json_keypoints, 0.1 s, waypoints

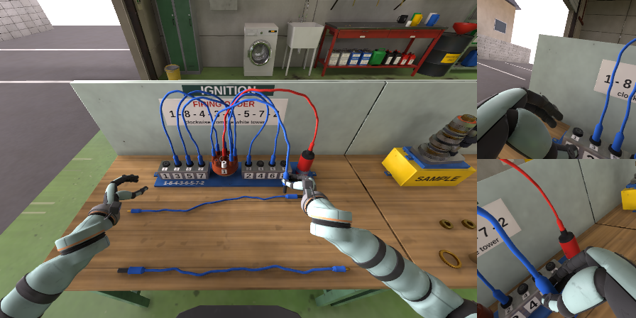R 483 -153 175, 65 64 -41, 62 -76 -19, 9, tips 12 29 104, 17 50 105, 3 51 105. L 467 308 173, 74 -49 -45, -62 -76 -19, 36, tips 13 -15 104, 18 -64 105, 3 -63 105. Base. Head 0 38. Camera 133 1 611, 71 0 -70, 0 -100 0
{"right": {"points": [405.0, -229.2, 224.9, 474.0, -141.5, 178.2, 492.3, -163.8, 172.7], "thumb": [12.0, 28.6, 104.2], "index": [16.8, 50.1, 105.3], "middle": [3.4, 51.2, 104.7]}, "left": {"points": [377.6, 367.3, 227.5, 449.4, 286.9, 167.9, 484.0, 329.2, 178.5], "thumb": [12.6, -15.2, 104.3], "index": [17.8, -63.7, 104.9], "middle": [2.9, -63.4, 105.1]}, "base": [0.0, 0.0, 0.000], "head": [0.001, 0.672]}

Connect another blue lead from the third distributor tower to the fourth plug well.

{"right": {"points": [404.9, -229.6, 225.6, 476.4, -145.5, 177.5, 489.0, -160.7, 173.8], "thumb": [14.7, 43.7, 98.9], "index": [17.0, 39.9, 101.7], "middle": [3.6, 47.2, 103.0]}, "left": {"points": [377.2, 366.8, 226.8, 449.1, 286.3, 167.6, 483.7, 328.5, 178.2], "thumb": [12.4, -15.0, 104.3], "index": [17.8, -64.7, 105.4], "middle": [2.6, -64.1, 105.3]}, "base": [7.5, 26.1, 0.001], "head": [-0.003, 0.669]}
